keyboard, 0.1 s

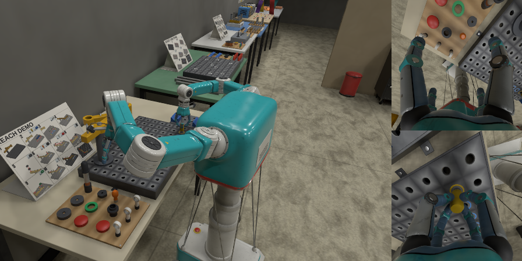R -21 819 1460, -2 100 -2, 2 -2 -100, 18, tips 0 -15 122, 16 0 122, 0 16 123, -16 0 123. L -249 627 881, -1 100 1, -87 -1 49, 126, tips 0 73 123, 73 0 123, 0 -73 123, -73 0 123. Base. Camera 868, 4 50 86, 100 -7 0

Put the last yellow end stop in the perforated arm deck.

R> a1 f5 x15
